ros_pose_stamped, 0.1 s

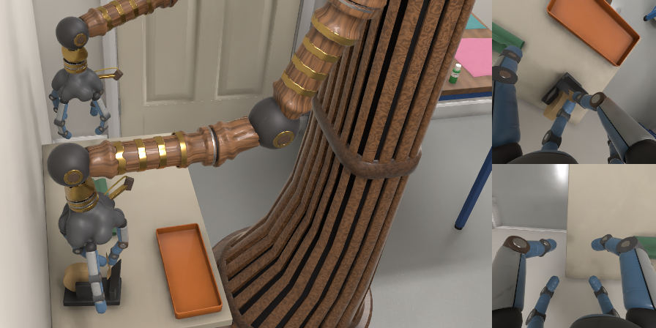R 614 -253 89, 0 0 -100, 65 76 0, 99, tips 0 -59 179, 58 0 179, 0 59 179, -59 0 179. L 589 282 129, -19 2 -98, -97 16 19, 0, tips 0 9 180, 126 0 172, 0 -9 179, -126 0 172. Base. Camera 613 1172 1213, -25 -70 -67, -96 25 10
right_pose: {position: {x: 0.6141, y: -0.2532, z: 0.0885}, orientation: {x: 0.344, y: 0.939, z: 0.001, w: 0.001}}
right_gripper: {position: 0.0985}
right_thumb: {thumb_x: 0.0000, thumb_y: -0.0587, thumb_z: 0.1793}
right_index: {index_x: 0.0585, index_y: -0.0003, index_z: 0.1791}
right_middle: {middle_x: 0.0005, middle_y: 0.0594, middle_z: 0.1790}
right_ring: {ring_x: -0.0594, ring_y: -0.0003, ring_z: 0.1788}
left_pose: {position: {x: 0.5887, y: 0.2821, z: 0.1292}, orientation: {x: 0.645, y: -0.758, z: -0.070, w: 0.064}}
left_gripper: {position: 0.0000}
left_thumb: {thumb_x: 0.0000, thumb_y: 0.0091, thumb_z: 0.1796}
left_index: {index_x: 0.1261, index_y: 0.0001, index_z: 0.1716}
left_middle: {middle_x: 0.0000, middle_y: -0.0093, middle_z: 0.1794}
left_ring: {ring_x: -0.1259, ring_y: 0.0001, ring_z: 0.1717}
base: {forward: 0.0000, left: 0.0000, turn_left: 0.000}

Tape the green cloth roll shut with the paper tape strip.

right_pose: {position: {x: 0.6144, y: -0.2532, z: 0.0883}, orientation: {x: 0.343, y: 0.939, z: 0.000, w: 0.000}}
right_gripper: {position: 0.0987}
right_thumb: {thumb_x: 0.0000, thumb_y: -0.0588, thumb_z: 0.1792}
right_index: {index_x: 0.0587, index_y: -0.0003, index_z: 0.1792}
right_middle: {middle_x: 0.0005, middle_y: 0.0595, middle_z: 0.1789}
right_ring: {ring_x: -0.0595, ring_y: -0.0003, ring_z: 0.1787}
left_pose: {position: {x: 0.5911, y: 0.2814, z: 0.1345}, orientation: {x: 0.645, y: -0.758, z: -0.073, w: 0.067}}
left_thumb: {thumb_x: 0.0000, thumb_y: 0.0041, thumb_z: 0.1763}
left_index: {index_x: 0.1268, index_y: 0.0001, index_z: 0.1718}
left_middle: {middle_x: 0.0000, middle_y: -0.0016, middle_z: 0.1758}
left_ring: {ring_x: -0.1258, ring_y: 0.0001, ring_z: 0.1718}
base: {forward: 0.0001, left: 0.0000, turn_left: 0.000}
